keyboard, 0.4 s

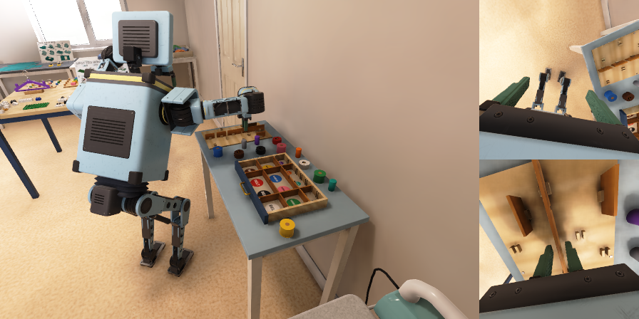R 19 688 1428, 0 100 0, 33 0 -95, 24. L -432 416 1411, 0 100 0, 95 0 -30, 110. Base. Camera 720, -1 54 84, 100 2 0

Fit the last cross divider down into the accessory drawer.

R> f9
